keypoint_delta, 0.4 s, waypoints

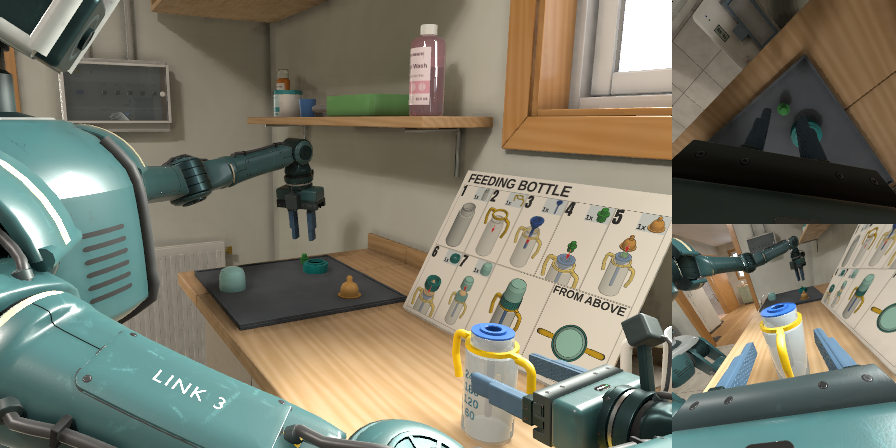R 196 277 544, -50 8 86, 86 -1 50, 80. L -79 281 1288, 7 99 12, 89 0 -45, 36. Base. Camera 1244, 0 19 98, 100 0 0

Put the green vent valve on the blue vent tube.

R485503528500499500500499499 L500500500 B500500500
